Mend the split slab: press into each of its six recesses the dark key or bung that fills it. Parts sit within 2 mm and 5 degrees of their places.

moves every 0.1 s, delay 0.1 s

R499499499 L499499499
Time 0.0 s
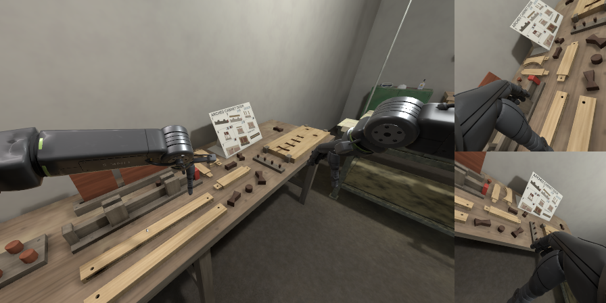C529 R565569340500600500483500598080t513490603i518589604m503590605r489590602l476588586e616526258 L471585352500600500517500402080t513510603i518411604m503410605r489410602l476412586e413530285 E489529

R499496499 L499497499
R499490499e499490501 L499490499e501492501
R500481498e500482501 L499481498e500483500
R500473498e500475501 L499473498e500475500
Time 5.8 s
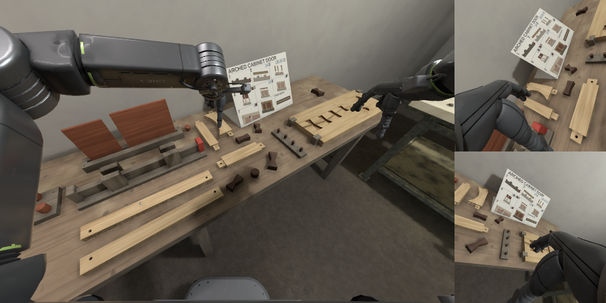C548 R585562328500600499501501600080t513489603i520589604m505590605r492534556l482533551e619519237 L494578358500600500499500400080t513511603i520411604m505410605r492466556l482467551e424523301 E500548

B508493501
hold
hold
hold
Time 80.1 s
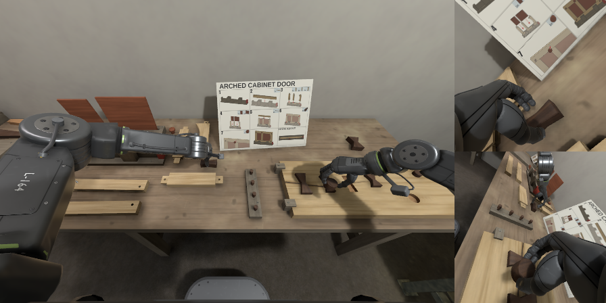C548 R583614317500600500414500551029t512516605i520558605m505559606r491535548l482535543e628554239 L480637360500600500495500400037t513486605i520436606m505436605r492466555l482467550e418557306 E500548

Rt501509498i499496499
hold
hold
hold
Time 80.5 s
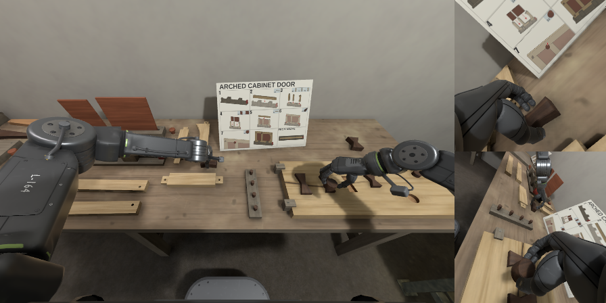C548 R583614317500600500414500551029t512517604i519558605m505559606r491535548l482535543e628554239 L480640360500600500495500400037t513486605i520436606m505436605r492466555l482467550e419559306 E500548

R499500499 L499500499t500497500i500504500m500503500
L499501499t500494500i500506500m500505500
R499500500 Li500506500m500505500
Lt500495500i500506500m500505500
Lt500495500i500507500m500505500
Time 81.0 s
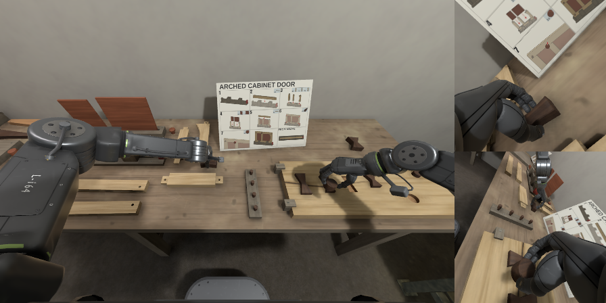C548 R583615317500600500414500551029t512517604i519558605m505559606r491535548l482535543e628554239 L480640360500600500495500400028t513481605i520441606m505440605r492466555l482467550e419560306 E500548

Lt500495500i500507500m500505500
Lt500495500i500507500m500505500
Lt500500499i500502499m500505500
Lt501495499i500504499m500502500
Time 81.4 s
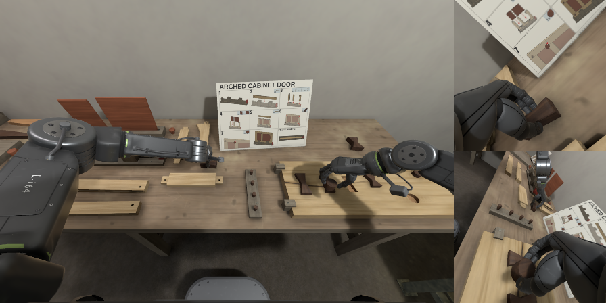C548 R583615317500600500414500551029t512517604i519558605m505559606r491535548l482535543e628554239 L480640360500600500495500400019t512478605i520447606m505445606r492466555l482467550e419560306 E500548

Lt501490497i499505498m500503498r500500498l500500498
L499497499t501488497l501500498
L500494499i499506498r500500497
L499483499t501490498m500504499l501499498
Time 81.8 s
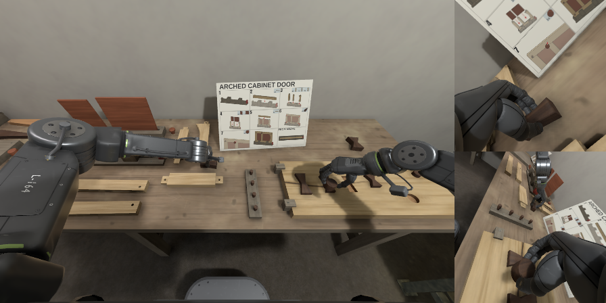C548 R583615317500600500414500551029t512517604i519558605m505559606r491535548l482535543e628554239 L480640359500600500495500400018t512478604i520448606m505446605r492466554l482467549e419560306 E500548

L500472499500501500500r500500498
L501463498500505500500r500500498l500500498
L504460497500511500500e491473496
L508462495500516500500r500500498l500500498
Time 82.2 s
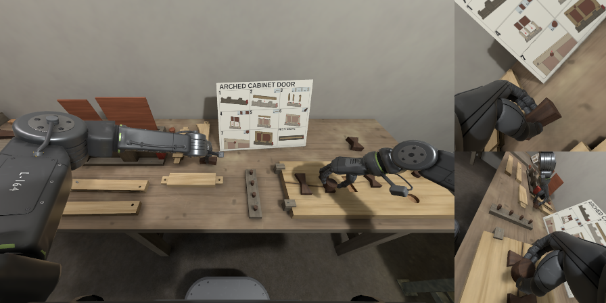C548 R583615317500600500414500551029t512517604i519558605m505559606r491535548l482535543e628554239 L480632359500600500493500400018t512478605i520448606m506446605r492466552l483466547e416555305 E500548

L514465493500519500500
L520472490500520500500
L525478487500521500500r500499498l500499499
L529485485499521499500
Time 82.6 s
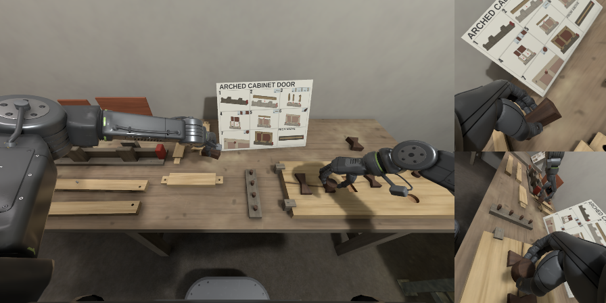C548 R583615317500600500414500551029t512517604i519558605m505559606r491535548l482535543e628554239 L485619357499600500471500404018t512478605i520448606m506446605r492466550l482466545e414546304 E500548

L531490484499521499500e512491504
L532495484500521499500
L532497484500521500500
L533498484500521500500t502490498r500499499l500499499
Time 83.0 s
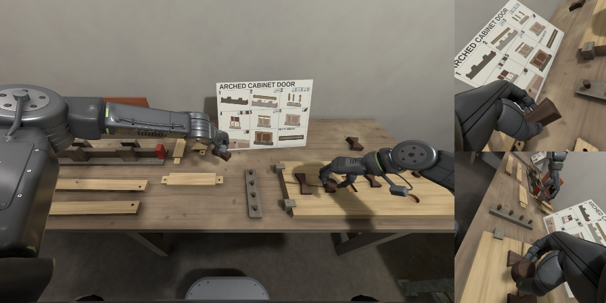C548 R583614317500600500414500551029t512517604i519558605m505559606r491535548l482535543e628554239 L496615352500600500447500415018t512478605i520448606m506446605r492465548l482466544e418543305 E500548

L533499484500521500500
L533499484500521499500
L533499484500521499500e522499506
L533499483500521499500e523500506
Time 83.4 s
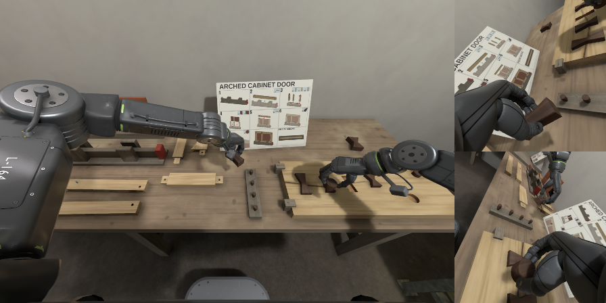C548 R583614317500600500414500551029t512517604i519558605m505559606r491535548l482535543e628554239 L509614346499600500426500433018t513478605i520448606m506446605r492464548l482465543e425543308 E500548

L532499484500521500500e524503506
L533499484500521500500e523505505
L532500484500521499500e523510505
L533499484500521499500
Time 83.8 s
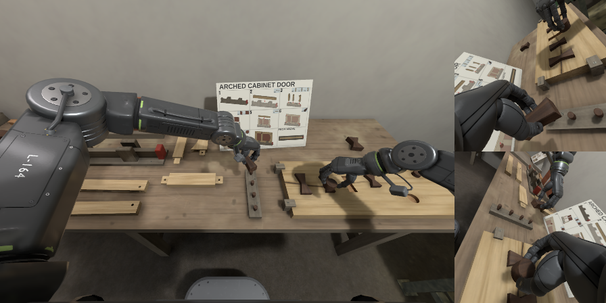C548 R583615317500600500414500551029t512517604i519558605m505559606r491535548l482535543e628554239 L521615341499600500411499455018t513478605i520448606m506446605r492464547l482465543e433543310 E500548

L532499483500521499500
L533499483500521499500
L532500484500521500500
L529499485500519500500
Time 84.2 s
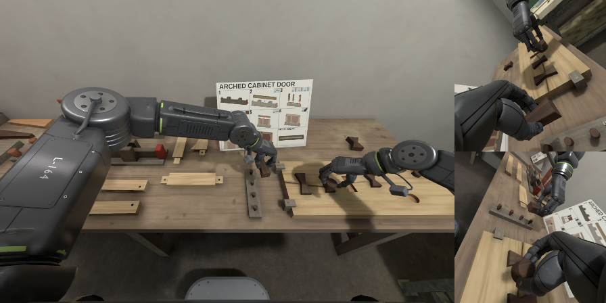C548 R583614317500600500414500551029t512517604i519558605m505559606r491535548l482535543e628554239 L533614335500600500402500480018t513478605i520448606m506446605r492464547l482465543e442549311 E500548

L524499487500516499500
L515499491501510499500
hold
hold
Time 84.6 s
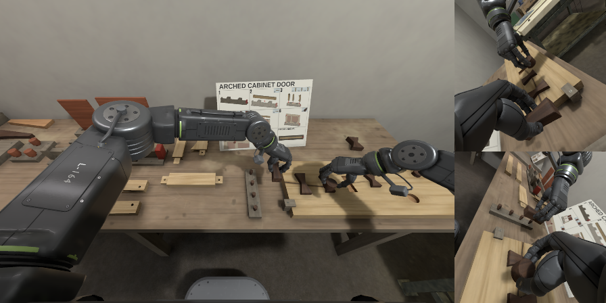C548 R583615317500600500414500551029t512517604i519558605m505559606r491535548l482535543e628554239 L543614330500600500400500501018t513478605i520448606m506446605r492464547l482465543e450554311 E500548

hold
hold
B500495500
B500487500
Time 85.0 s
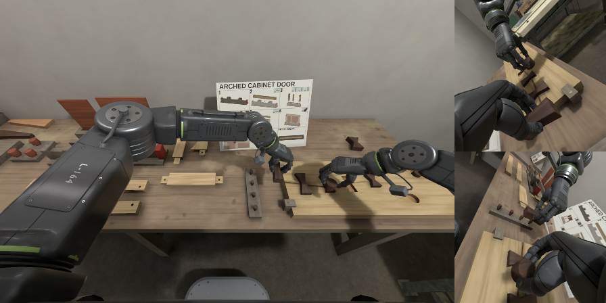C548 R583614317500600500414500551029t512517604i519558605m505559606r491535548l482535543e628554239 L543614330500600500400500502018t513478605i520448606m506446605r492464547l482465543e450555311 E500548

B500477501
B500469501
B500461501
B500454500
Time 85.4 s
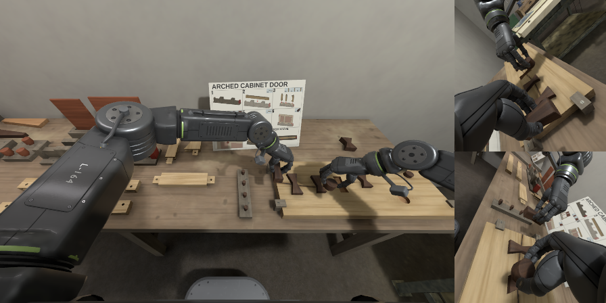C548 R583614317500600500414500551029t512517604i519558605m505559606r491535548l482535543e626554239 L543614330500600500400500502018t513478605i520448606m506446605r492464547l482465543e449555311 E500548

B500449501
B500445501
B501443501
B501442501
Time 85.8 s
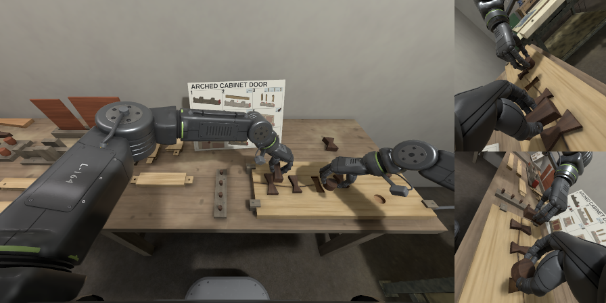C548 R583614317500600500414500551029t512517604i519558605m505559606r491535548l482535543e625554239 L543614330500600500400500502018t513478605i520448606m506446605r492464547l482465543e447555311 E500548

B500442501
R498499499 B500444501
B500448501
B500453501
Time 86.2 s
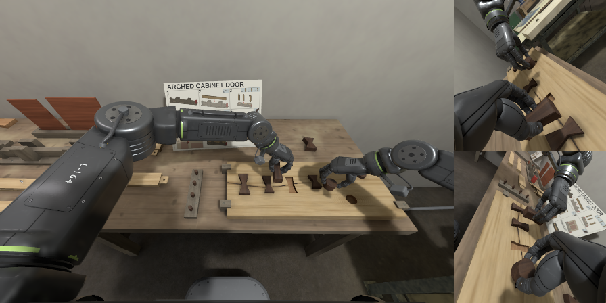C548 R583615317500600500414500551029t512517604i519558605m505559606r491535548l482535543e624554239 L543614330500600500400500502018t513478605i520448606m506446605r492464547l482465543e447555311 E500548

B500459501
B500466500
B500474500
B500483500
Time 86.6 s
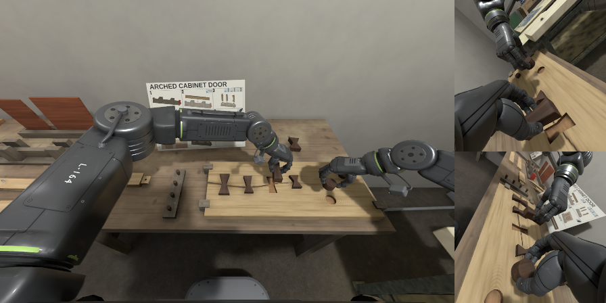C548 R582615317500600500414500551029t512517604i519558605m505559606r491535548l482535543e625554239 L542615330500600500400500502018t513478605i520448606m506446605r492464547l482465543e447555311 E500548

B500492500
hold
Rt500508499m501495498 Li499505499m499504498
hold
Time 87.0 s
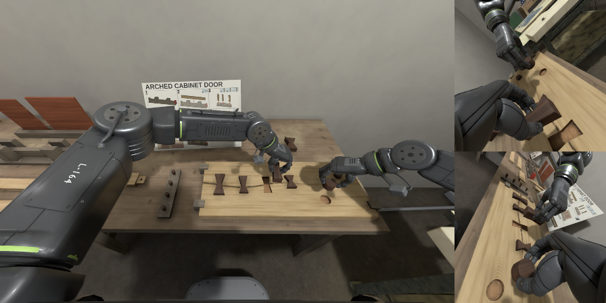C548 R582614317500600500414500551029t512517604i519558605m505559606r491535548l482535543e628554239 L542614330500600500400500501018t513478605i520448606m506446605r492464547l482465543e450555311 E500548

hold
R503503496 L502503498500498500500
R503506494500501500500m500497499 L501506497500497500500
R502510494 L500510497
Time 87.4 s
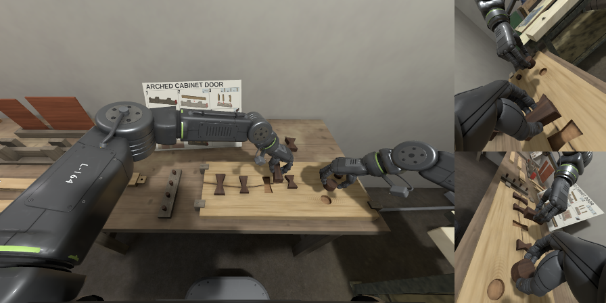C548 R583615317500600500414500551029t512516604i519558605m506558605r491535548l482535543e627554239 L543615330500600500400500500018t513477605i520447606m505446605r492464547l482465543e450555311 E500548

R500512496 L499512497
R500512498 L499511499
R499509499 L499509499
R499505499 L499505499
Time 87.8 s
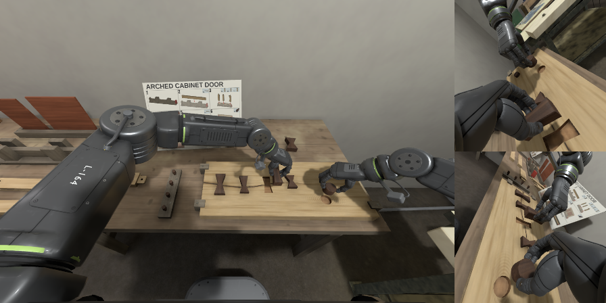C548 R584620316500600500415500552030t512516604i519558605m506559605r491535548l482535543e628555238 L543619330500600500400500499018t513477605i520447606m505446605r492464547l482465543e451557311 E500548

L499502498
hold
hold
hold
R501503498 L496503499
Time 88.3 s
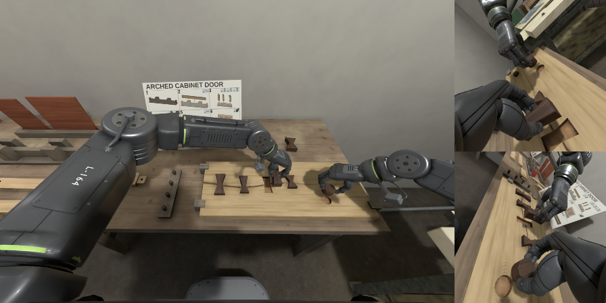C548 R584621316500600500415500552030t512516604i519558605m506559605r491535548l482535543e628555239 L543621330500600500400500499018t513478605i520447606m505446605r492464547l482465543e451558311 E500548

R504507496501500500500 L493508500499500500500
R506512495 L490513500498501500500
R506514495502500500500 L489515500498501500500
R505514495 L490515500498501500500
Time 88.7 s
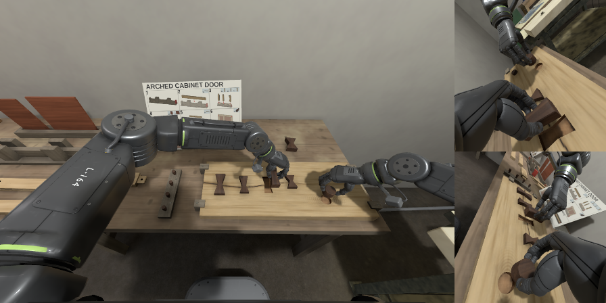C548 R585623315500600500415500552030t512516604i519558605m506559605r491535548l482535543e628555238 L542623330500600499400500499018t513477605i520447606m505446605r492464547l482465543e450560311 E500548

R504514496501500499500 L492513499
R502511497 L495511499
R501509498 L497509499
R500506499t501509498 L498507499
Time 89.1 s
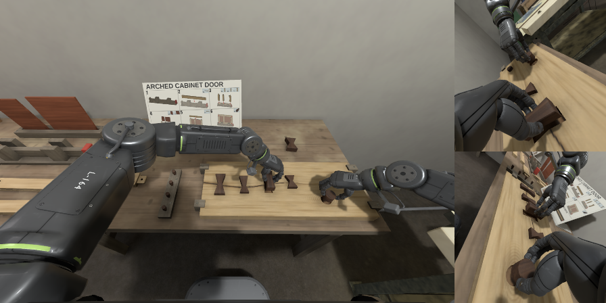C548 R587629314500600502415499552030t512516604i519558605m506559605r491535548l482535543e628555238 L539628330500600497400500500018t513477605i520447606m505446605r492464547l482465543e448564310 E500548

R499505499 L499505499
R499504499 L499504499
R499504499 L499504499e504502500
R499504499 L499504499e503500500
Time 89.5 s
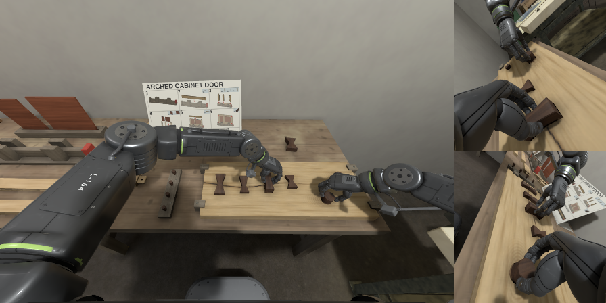C548 R587631314500600502415499552029t512517604i519558605m506559605r491535548l482535543e628556239 L539631330500600497400500500018t513477605i520447606m505446605r492464547l482465543e448565310 E500548

R499503499 L499503499
Lt500490497i499506498
R499500499
hold
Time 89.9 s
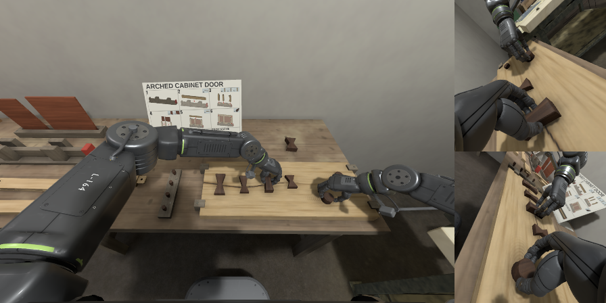C548 R587632314500600502415499552029t512517604i519558605m506559605r491535548l482535543e628556239 L539632330500600497400500500018t513477605i520447606m505446605r492464547l482465543e449565310 E500548

hold
hold
R499501499 L499501499
R499503499 L499504499
R499505499t502509499m499496499 L499506499
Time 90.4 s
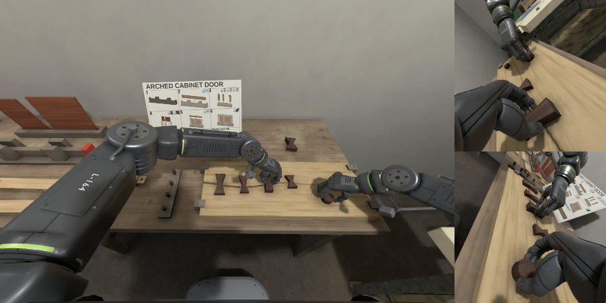C548 R587633314500600502415499552029t512517604i519558605m506559605r491535548l482535543e628556239 L539633330500600497400500500018t513477604i520448606m505446605r492464547l482465543e449565310 E500548

R499506499 L499506499
R499504499 L499504499
hold
hold
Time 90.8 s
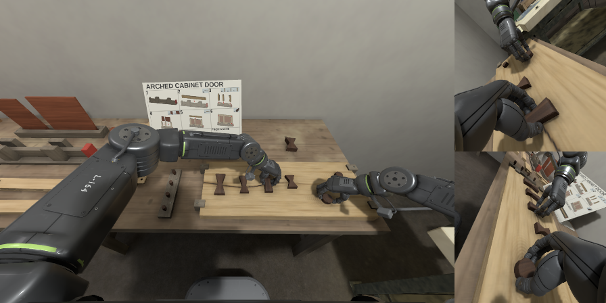C548 R587635314500600502415499552029t513517604i519558605m505559605r491535548l482535543e628557240 L539635330500600497400500500018t513478604i520448606m505447605r492464547l482465543e449567310 E500548

Rt500504500i500498500m500498500 Lt500495499i500503499m500502499
R499500499t501500500i501500500m501500500 L499500499t500499500i500500501m500500501
R499499499t500499500i500501500m500501500 L499499499t500501500i500499500m500499500
R499497499t500499500i500502500m500502500 L499498499t500502500i500498500m500498500
R499495499t500498500i499503500m500503500 L499496499t500502500i500497500m500497500
R499492499t500497500i500503500m500503500 L499492499t500503500i500497500m500497500
